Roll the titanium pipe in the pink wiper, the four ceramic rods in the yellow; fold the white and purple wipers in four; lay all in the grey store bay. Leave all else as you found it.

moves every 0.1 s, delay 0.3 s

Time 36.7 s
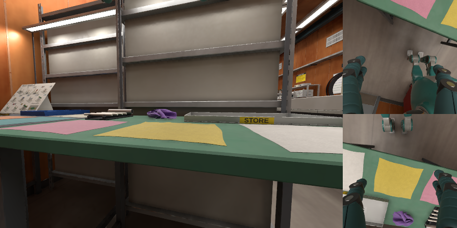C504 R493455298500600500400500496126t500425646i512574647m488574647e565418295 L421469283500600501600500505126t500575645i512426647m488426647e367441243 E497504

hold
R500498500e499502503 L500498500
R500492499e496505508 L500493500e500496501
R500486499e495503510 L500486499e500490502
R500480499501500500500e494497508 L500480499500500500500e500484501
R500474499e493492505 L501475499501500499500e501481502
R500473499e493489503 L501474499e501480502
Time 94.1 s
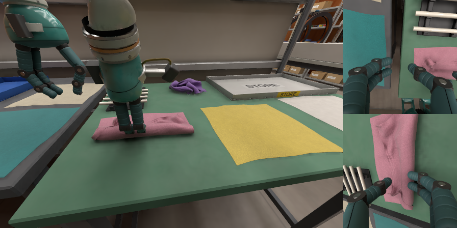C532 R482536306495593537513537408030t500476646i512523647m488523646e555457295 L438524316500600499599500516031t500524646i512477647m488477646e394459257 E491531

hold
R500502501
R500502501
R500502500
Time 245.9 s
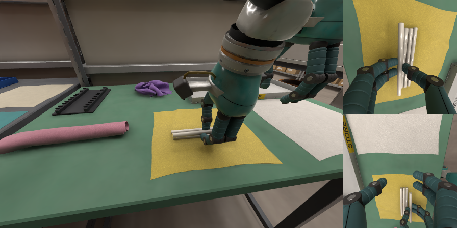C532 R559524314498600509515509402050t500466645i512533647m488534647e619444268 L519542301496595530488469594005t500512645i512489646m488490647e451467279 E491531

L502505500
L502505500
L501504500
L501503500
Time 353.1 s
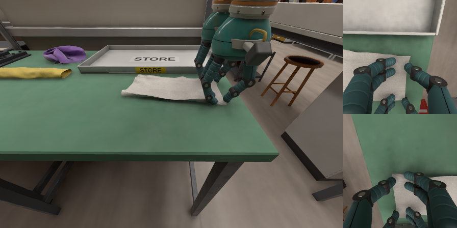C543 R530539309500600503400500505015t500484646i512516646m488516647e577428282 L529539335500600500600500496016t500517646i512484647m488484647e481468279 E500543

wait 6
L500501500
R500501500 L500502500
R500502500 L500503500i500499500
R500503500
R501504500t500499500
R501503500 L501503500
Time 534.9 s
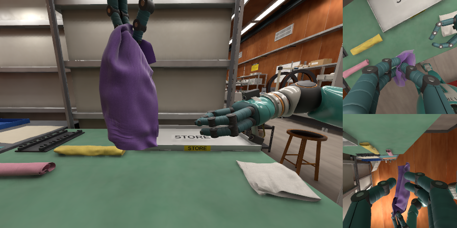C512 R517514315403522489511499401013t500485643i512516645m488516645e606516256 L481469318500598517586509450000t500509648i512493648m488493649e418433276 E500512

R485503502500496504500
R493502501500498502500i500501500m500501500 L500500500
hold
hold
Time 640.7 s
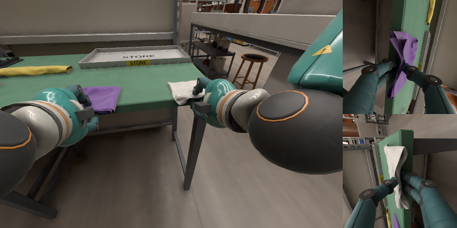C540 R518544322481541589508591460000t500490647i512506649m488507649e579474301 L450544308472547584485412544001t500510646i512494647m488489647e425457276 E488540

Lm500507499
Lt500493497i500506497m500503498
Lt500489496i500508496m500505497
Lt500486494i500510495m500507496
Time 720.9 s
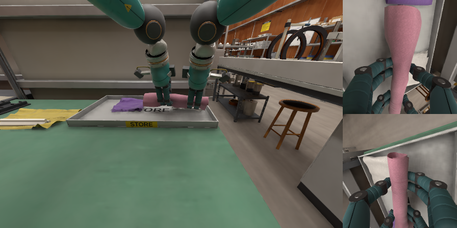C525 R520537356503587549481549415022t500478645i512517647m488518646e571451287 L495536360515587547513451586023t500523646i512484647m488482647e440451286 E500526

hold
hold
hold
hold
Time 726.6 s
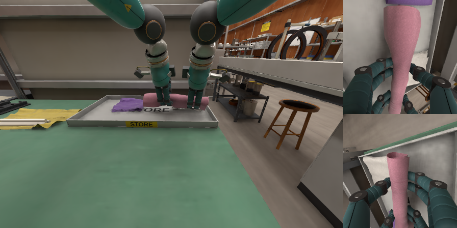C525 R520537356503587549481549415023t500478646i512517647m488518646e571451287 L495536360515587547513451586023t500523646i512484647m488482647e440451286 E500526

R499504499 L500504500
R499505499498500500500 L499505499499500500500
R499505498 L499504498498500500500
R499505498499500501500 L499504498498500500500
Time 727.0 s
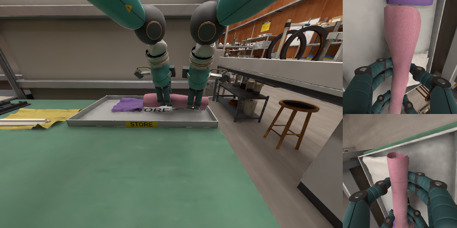C525 R520537356503587548481548414022t500478645i512517647m488518646e571451287 L495537360514588546513452587023t500523646i512484647m488482647e441452286 E500526

R499505498498500501500 L500505498
R500504497 L500504497499500500500
R500504497498500500500 L500504496498500500500
R500504497498500500500 L500504496498500500500
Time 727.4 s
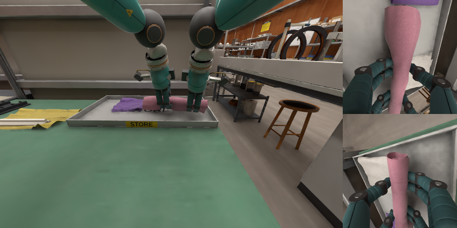C525 R519540355502588547481546413022t500478645i512517647m488518646e570453287 L494539359514589544513454588023t500523646i512484647m488482647e440453287 E500526

R499504496498500500500 L500504497498500500500
R500504495e498499500 L500504496498500501500
R500504495498500501500e499499500 L500504495498500501500
R500503496 L499503496
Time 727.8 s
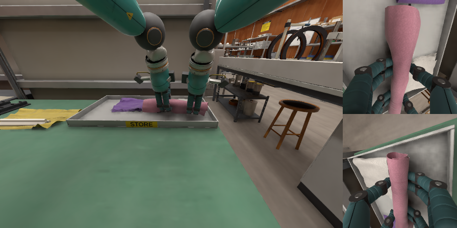C525 R519541353502590544481543412022t500478646i512517647m488518646e571454288 L494541358514590542513456589023t500523646i512484647m488482647e440454287 E500526

R500504496498500500500 L500503496498501500500
R500503496498500500500 L500503496498501500500
R500503496498500501500 L500503495498500500500
R500503495497500501500 L500503495498500501500
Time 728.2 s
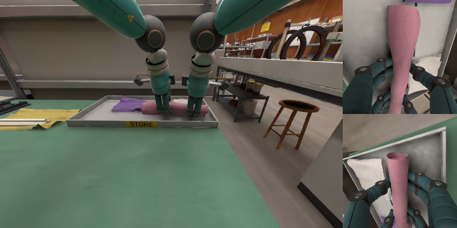C525 R519543351501591542480541411022t500478645i512517647m488518646e570454287 L494543356514591540514459590023t500523646i512484647m488482647e440455287 E500526

R500502495 L500502495497500501500
R500502496498500500500 L500502495497500500500
R500503495497500500500 L500503495498500500500
R500503495 L500503496498500500500
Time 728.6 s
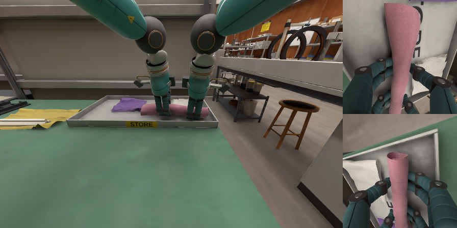C525 R519544349500592538480538410022t500478645i512517647m488518646e571454288 L494544354513592536515462591023t500523646i512484647m488482647e440456287 E500526

R500502497498500500500 L500502496498500501500
R500501498
hold
hold
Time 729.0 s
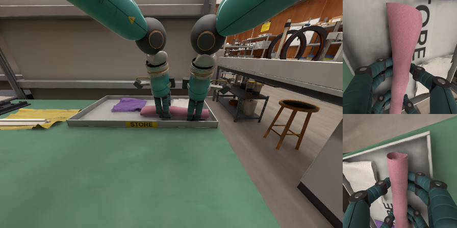C525 R519545347500593536480535408022t500478646i512517646m488518646e572455287 L494546352513593533515465593023t500523646i512484647m488482647e440457287 E500526

Rt500509497i500493498m500493498
hold
Rt500510497m500492498
Rt500512496i500492497
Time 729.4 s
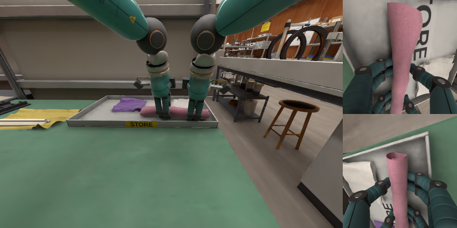C525 R519546347500594535480534408022t500478646i512517646m488518646e572455288 L494546352512594532515466593023t500523646i512484647m488482647e440457287 E500526

Rm500492497
Rt500511497i500493498m500493498
Rt500512496i500492497m500492497
hold
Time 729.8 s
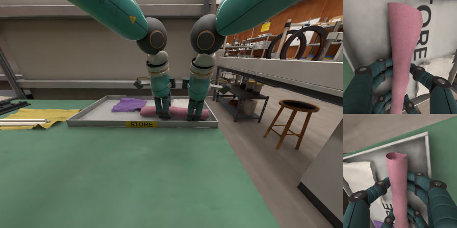C525 R519546347500594534480534408022t500477646i512516646m488517646e572455288 L494546352512594532515466593023t500523646i512484647m488482647e440457287 E500526

Rt500511496
Ri500493498
Rt500509497i500495498m500495498 Lt500490496i500508496m500507497
R501499501t500501499i500504500m500503500 L500498501t500498498i500498498m500498499
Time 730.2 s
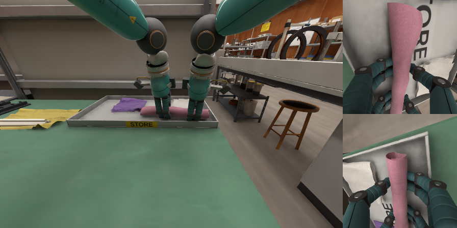C525 R519546347500594534480534408022t500477646i512516646m488517646e572455288 L494546352512594532515466593023t500523646i512484647m488482647e440457287 E500526

Rt500493500i500513500m500512500 L500498502t500507499i500487499m500489499
R501498502t500490500i500515500m500514500 L501497502t500510500i500485500m500487500
R500498502t500490500i500516500 L501498502i500486500m500487500
R500499502i500515500m500506500 L501499503i500493500m500493500
R500500502t500498500i500514500 L500500503m500497500
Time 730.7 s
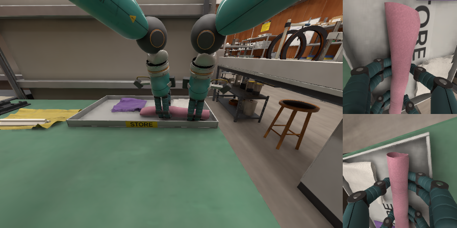C525 R519545347500594534480534408030t500474645i512520646m488523646e572455288 L494545352512594532515466593031t500526645i512478646m488477646e440457287 E500526

R500500501i500513500 L501499502
R500499500 L501499502
R500499500i500511501 L501498502
R500499501 L500498502
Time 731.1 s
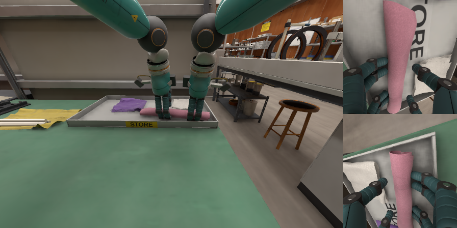C525 R520545349500594535480534408047t500467645i512530646m488531646e571455288 L495545353512594532515466593047t500533645i512469646m488468646e441457287 E500526

L500498501
R500499500i500507501 L500499501
Ri500505501 L500499501
L500499500
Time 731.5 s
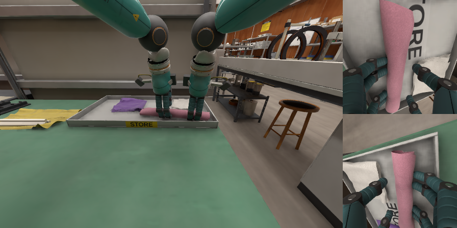C525 R520544350500594535480534408049t500467645i512535646m488531646e571455288 L495544354512594532515466593048t500533645i512468646m488468646e441458287 E500526

Ri500503501
Ri500502501
Ri500501501
Ri500501501
R500499500i500500501 L500499500
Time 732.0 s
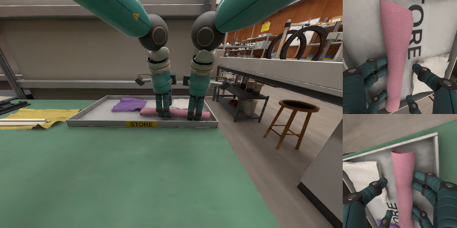C525 R520544350500594534480534408049t500467645i512535647m488531646e572455288 L495544354512594533515466593048t500533645i512468646m488468646e441458287 E500526

R500498500 L500498500
R499496499i500499500 L500495498
R499493498i500497499 L499493497
R499490497 L499491497
R499488496 L499489496
R499485497 L500485497
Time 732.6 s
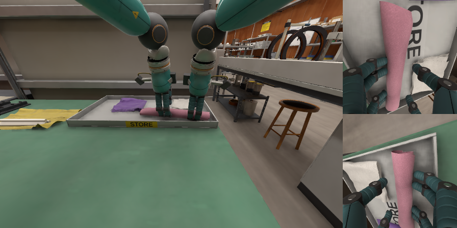C525 R520543349500594534480534408049t500467645i512535648m488531646e572455287 L495543354512594533515466593048t500533645i512468646m488468646e441457287 E500526

R500482497i500499500 L499482497e497485497
R499480496e503485496 L499480496e497484496
R499480495e503484495 L499479495e495484496
R499481494e504486495 L499481494e494486496
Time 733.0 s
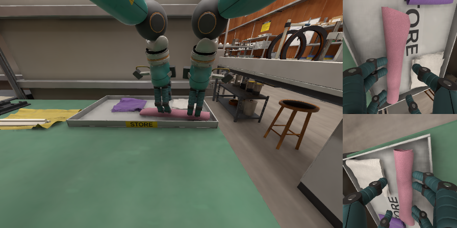C525 R519537348500594535480534408048t500467645i512532647m488531646e573451287 L495537353513594533515466593048t500533645i512468646m488468646e439452286 E500526

R499485492500500500500e504489496 L498485492e494487496
R498489494 L499490494
L499496497
hold
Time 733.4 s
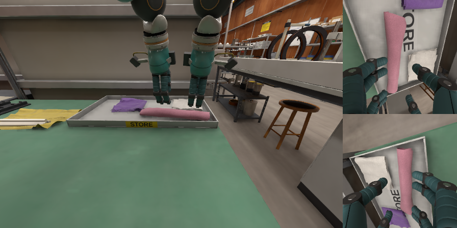C525 R519529346500594535480534408048t500467645i512532647m488531646e575445285 L494529350513594533515466593048t500533645i512468646m488468646e437446285 E500526

R500501500
hold
hold
B500503500
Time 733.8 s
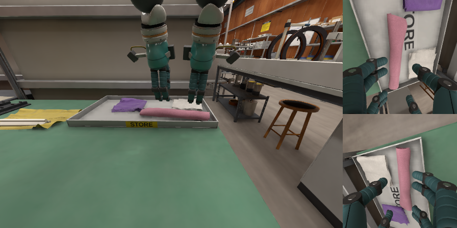C525 R519526344500594535480534408048t500467645i512532647m488531646e575443284 L494526349513594533515466593048t500533645i512468646m488468646e436443284 E500526

B500506500
B499509500
B499511500
B499514500
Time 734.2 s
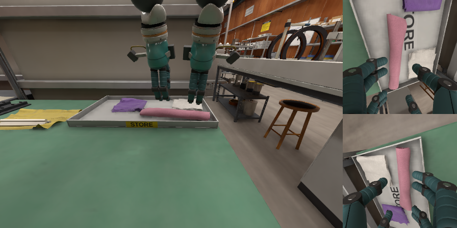C525 R518526344500594535480534408048t500467645i512532647m488531646e575443284 L493526349512594533515466593048t500533645i512468646m488468646e436443284 E500526

B499517500
B499519501
B499521501
B498524500
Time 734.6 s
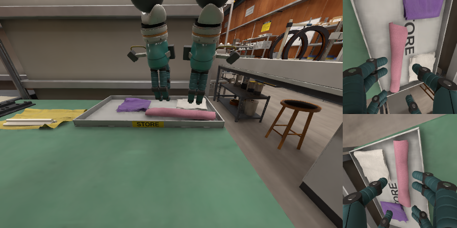C526 R518525342500594535479534408048t500467645i512532647m488531646e574442282 L493525347513594532516466593048t500533645i512468646m488468646e435442283 E500526

B498526500
B498528500
B498530501
B498532501
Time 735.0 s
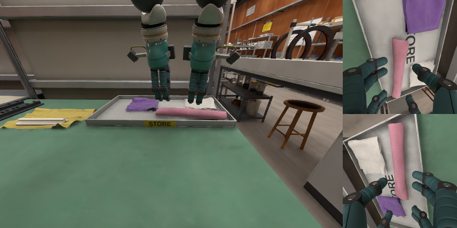C526 R521528338501594535478534409048t500467645i512532647m488531646e578445277 L496528343513594532516466593048t500533645i512468646m488468646e439445280 E500526

B498533501
B498535500
B497536500
B497537500
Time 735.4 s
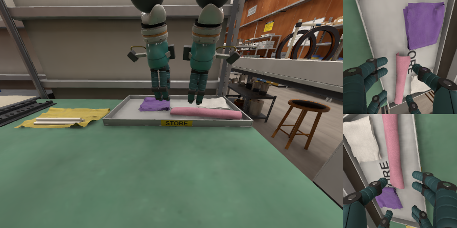C526 R516526341500594535480534408048t500467645i512532647m488531646e575443281 L491526346513594533515466593048t500533645i512468646m488468646e436443281 E500526

B497538501
B498539501
B498539501
B497539500
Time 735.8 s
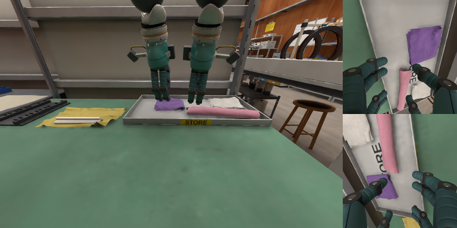C526 R516526342501594535479534408048t500467645i512532647m488531646e574443281 L492526347513594532516466593048t500533645i512468646m488468646e435443283 E500526

B497540500
B497540501
B498539501
B498538500
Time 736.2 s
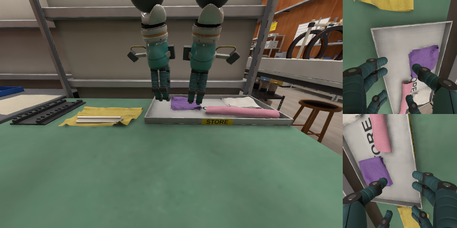C526 R515526340501594535478534409048t500467645i512532647m488531646e572443279 L490526345513594532517466592048t500533645i512468646m488468646e433443282 E500526

B498538500
B497537501
B497536501
B497534501
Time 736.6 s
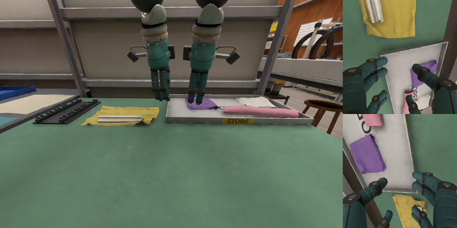C526 R515527344501594535479534408048t500467645i512532647m488531646e571444283 L490527349513594532516466593048t500533645i512468646m488468646e432444285 E500526

L501500500 B498533500
B498531500
B498530500
B498528501
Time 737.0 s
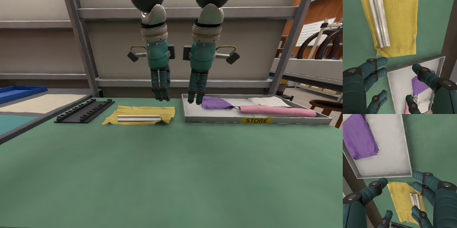C526 R520524342501594535479534408048t500467645i512532647m488531646e578441282 L495524347513594532516466593048t500533645i512468646m488468646e439441283 E500526

B499526501
B499523500
B498521500
R501500500 B498519500
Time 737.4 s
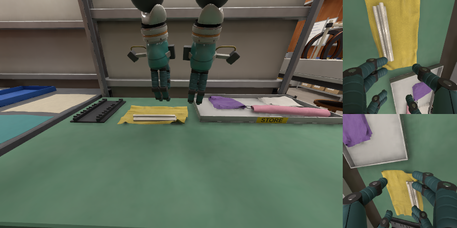C526 R518526342501594535479534408048t500467645i512532647m488531646e576442282 L494525347513594532516466593048t500533645i512468646m488468646e437442284 E500526

B499516500
B499513500
B499511501
B500508500
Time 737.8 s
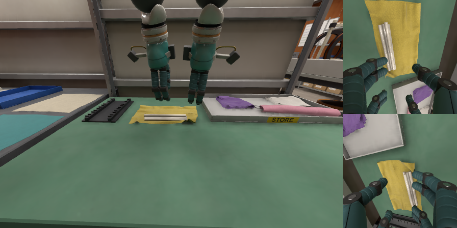C526 R515522344500594535480534408048t500467645i512532647m488531646e572439284 L490522349513594533515466593048t500533645i512468646m488468646e433439284 E500526

B500506500
hold
hold
hold
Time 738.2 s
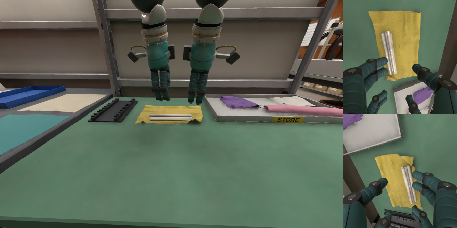C525 R518521345500594535480534408048t500467645i512532647m488531646e574438285 L493521350513594533515466593048t500533645i512468646m488468646e435438285 E500526

hold
hold
hold
R503501501500499499500t500494500i500506500m500506500 L495500500500499500500t500506500i500494500m500494500
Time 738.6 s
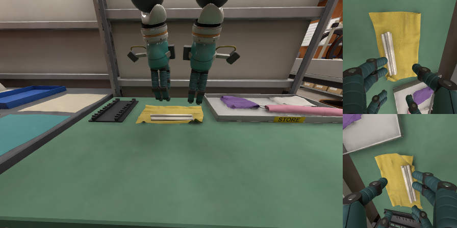C526 R520527341501594535479534408048t500467645i512532647m488531646e576443280 L495527346513594532516466593048t500533645i512468646m488468646e437443282 E500526

R506502503499497498500t500493500i500507500m500508500 L490500500500498501500t500507500i500493500m500493500
R509504505498495498500 L485500500499498502500
R510505506498494497500 L481501501499497502500
R511507507498493497500 L480503501499496502500i500498500
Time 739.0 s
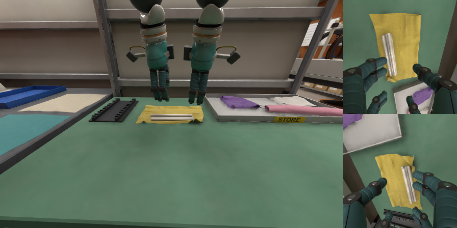C526 R521527341501594535480534408052t500465645i512534647m488534646e576443280 L494527346513594532515466593053t500535645i512466646m488466646e436443282 E500526

R509508506497492497500 L480503501499496502500t500501500
R508509507497492496500 L481503500499496503500
R505510507498492496500 L481505500499495503500
R503511507498495497500 L481507501499494503500
